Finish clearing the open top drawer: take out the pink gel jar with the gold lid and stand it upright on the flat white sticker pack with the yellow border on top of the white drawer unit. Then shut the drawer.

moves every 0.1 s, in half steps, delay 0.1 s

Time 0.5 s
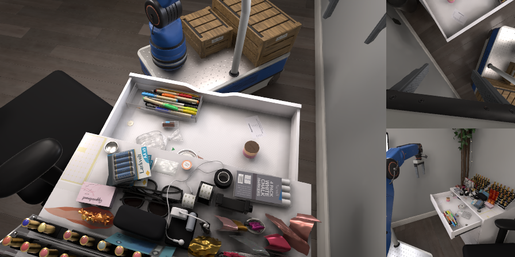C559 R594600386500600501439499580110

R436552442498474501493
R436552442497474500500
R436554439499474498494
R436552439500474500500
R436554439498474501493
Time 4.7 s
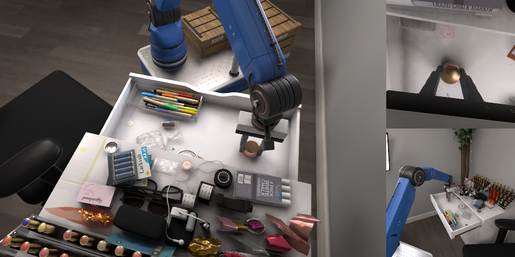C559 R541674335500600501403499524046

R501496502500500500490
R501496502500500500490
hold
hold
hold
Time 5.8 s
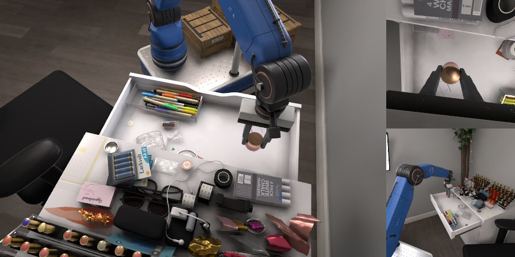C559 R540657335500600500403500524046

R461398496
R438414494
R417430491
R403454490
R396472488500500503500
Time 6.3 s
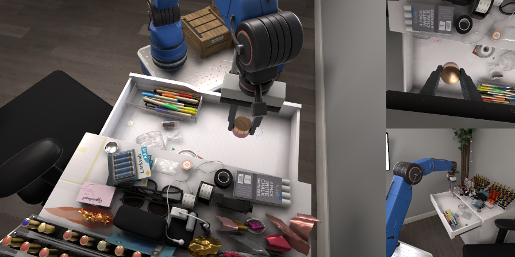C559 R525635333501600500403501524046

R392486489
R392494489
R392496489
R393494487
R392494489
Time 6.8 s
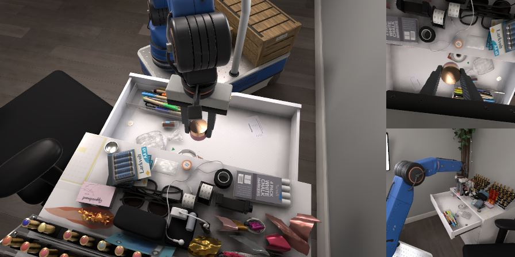C559 R496633330500600500403500524046

R392494489
R390494487
R392494486
R393496487
R392496489
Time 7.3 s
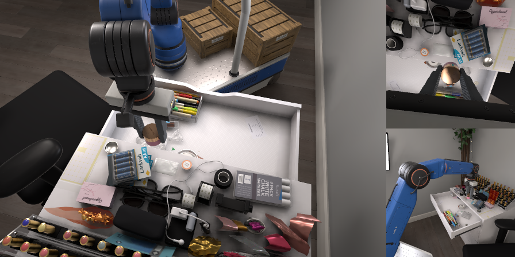C559 R469633326500600500403500524046

R390494487
R390494487498502501500
R392498489
R393504487
R399518488
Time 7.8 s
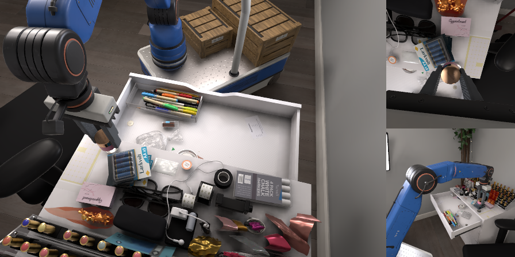C559 R439633323500600500403500525046

R409538490
R431546492
R455542496
R476522499
R493506501
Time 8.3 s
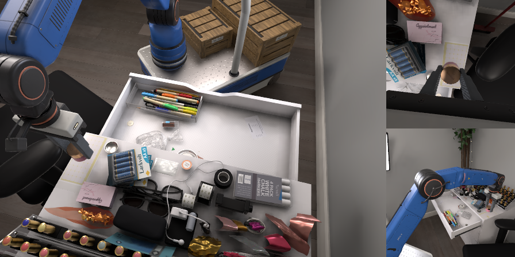C559 R417644320500600500403500525046

hold
hold
R500508503
R498522504
R498526504
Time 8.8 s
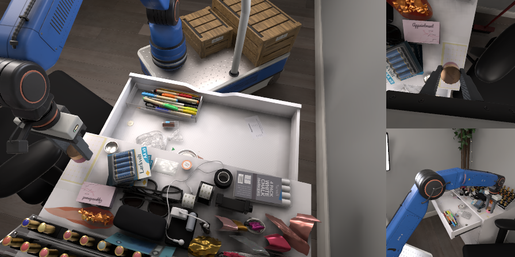C559 R417646320500600500403500525046

R499520506
R498514504
R498510501500500500526
hold
hold
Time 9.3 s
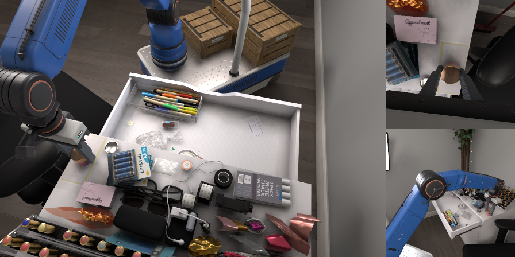C559 R416652321500600500403500525046

hold
hold
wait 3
R502460506
R509428514
R528424534498500501500
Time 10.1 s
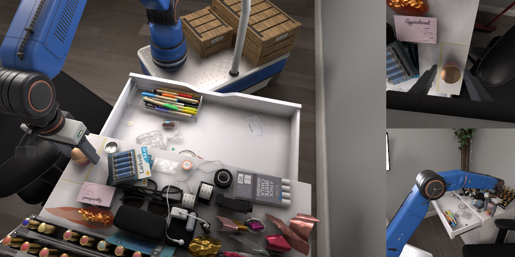C559 R417650321500600500403500525072

R548450554497500503500
R562474568496500501500
R568494576496500501500
R572504578496500501500
R572504578496500501500
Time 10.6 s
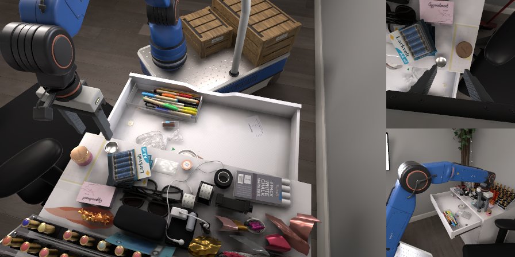C559 R427639333499600498403499525072

R571504576497500500500
R571504576497500500500
R572504578497500500500
R572504578496500501500
R572504578496500501500
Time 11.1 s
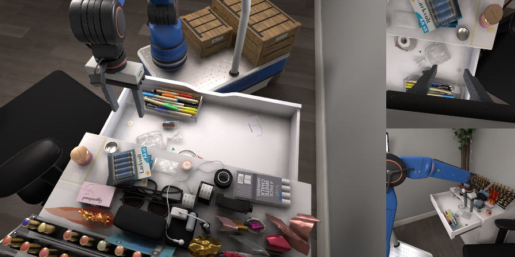C559 R449642355497600493403499525072

R572504578496498498500
R571504576496498498500
R571504576497500500500
R574506576497500500500
R574506576497500500500
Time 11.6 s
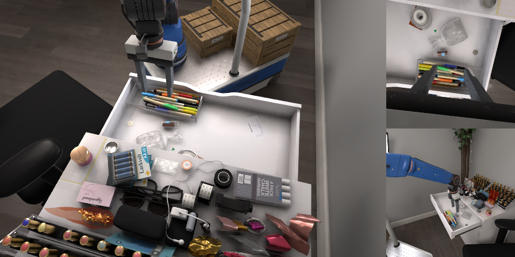C559 R466644373497599489403500524072

R572504578497500500500
R572504578497500500500
R573506575496500501500
R571514573497500500500
R561536564497500500500
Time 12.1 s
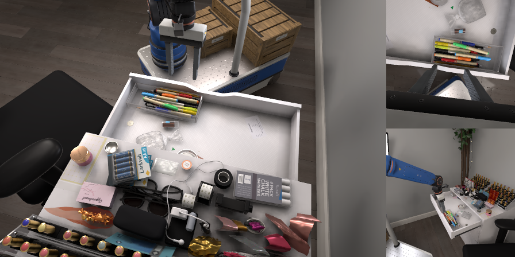C559 R488647396495599485403499525072

R548560551
R529582528499500498500
R511590507
R497572484
R493544470
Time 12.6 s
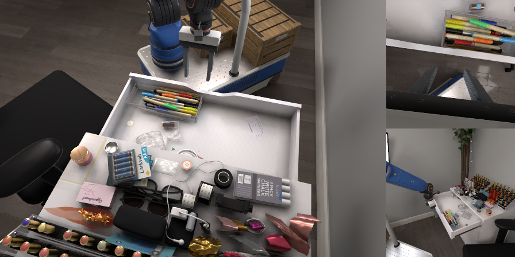C559 R498662406495598483403499525072

R495518475
hold
R500496500
hold
hold
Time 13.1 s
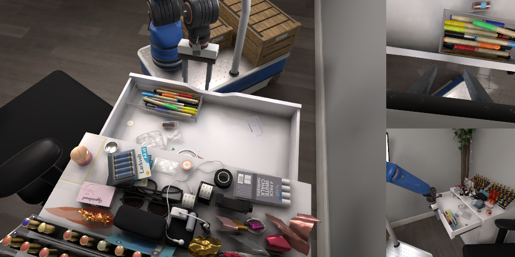C559 R497671402495598483403500525072

hold
R497496484
R493496467
R490498456
R488496451
R483496433
R479496419
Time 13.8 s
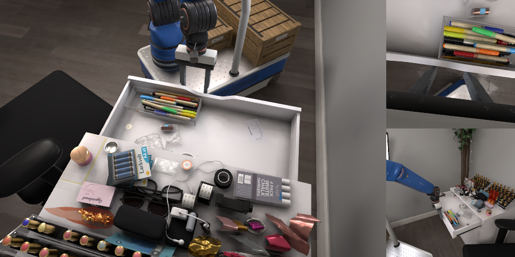C559 R495671395495598483403500525072

R477496407
R475496404
R475496401
R475496401
R476496403
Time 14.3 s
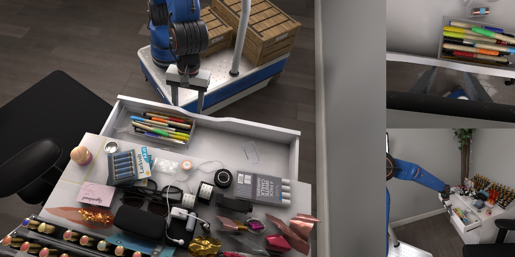C559 R489671369495599484403500525072

R476496403
R475496404
R475496404
R478496414
R480496426
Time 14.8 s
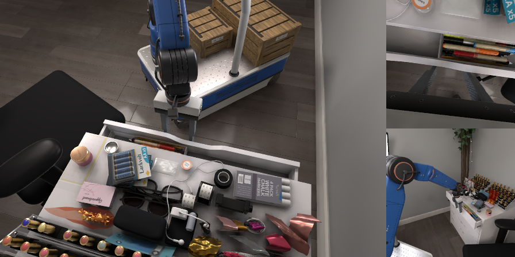C559 R482671343496599484403500525072

R485496445
R491496461
R496496480
R499494496
hold
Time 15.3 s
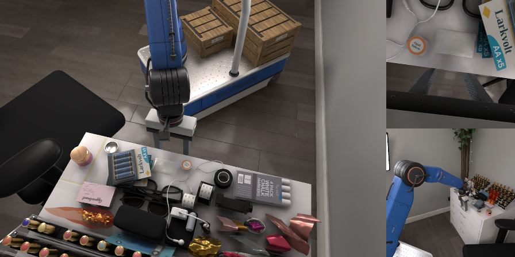C559 R478671330495599483403500525072

hold
hold
R506484526500500500517
R512472549500500500540
R517460567
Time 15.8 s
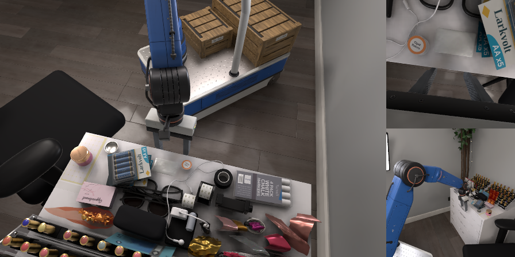C559 R479670331495598483403500525072

R518460571500500500540
R517462564500500500521
R515470553
R508482532
hold
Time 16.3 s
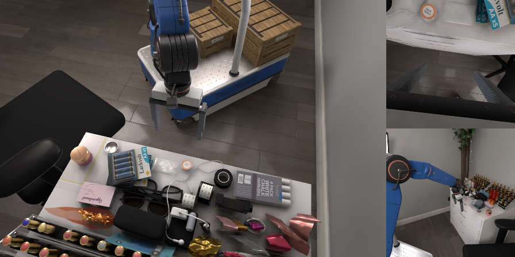C559 R483662346495598482403500525128

hold
hold
hold
hold
hold
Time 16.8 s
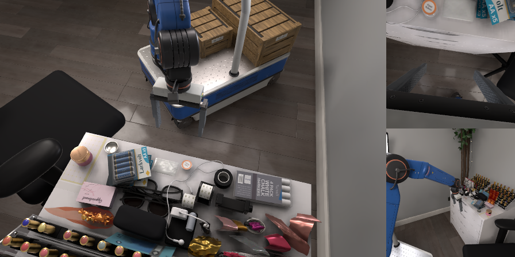C559 R483661349495598483403500525128

hold
hold
hold
hold
hold
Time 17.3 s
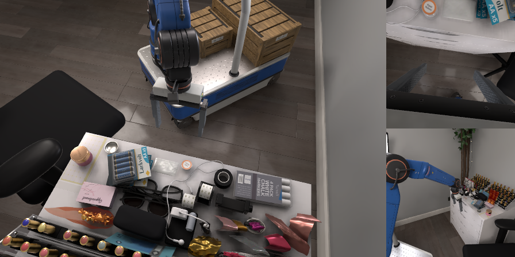C559 R483661349495598483403500525128

done
